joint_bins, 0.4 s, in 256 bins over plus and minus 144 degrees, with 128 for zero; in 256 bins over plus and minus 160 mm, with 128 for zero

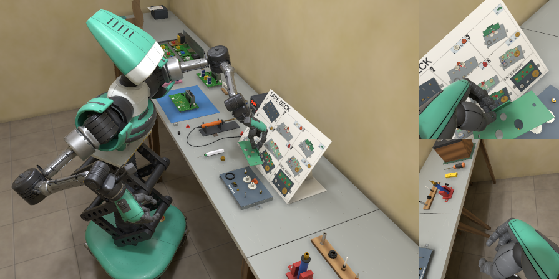R joints 139 128 -101 128 94 -83 80, 362 -421 201, 32 73 -61, 54 -66 -52, 15, tips 15 26 124, 15 68 125, 7 44 74, -10 41 66, -22 39 59. L joints 116 28 -101 97 70 -88 104, 573 68 151, -3 -9 -100, -83 -55 7, 0, tips 15 -41 124, 24 -54 125, 7 -54 125, -10 -43 56, -22 -41 51. Torso joints 193. Base. Camera 782 -1163 1096, -25 76 -60, 95 32 2

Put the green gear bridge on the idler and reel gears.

128 128 128 128 128 128 128 41 128 128 128 128 128 128 128 128 128 128 128 128 128 128 128 122 119 126 118 126 129 134 0 128 128 128 128 128 128 128 128 128 128 128 128 128 128 128 127 128 128 128
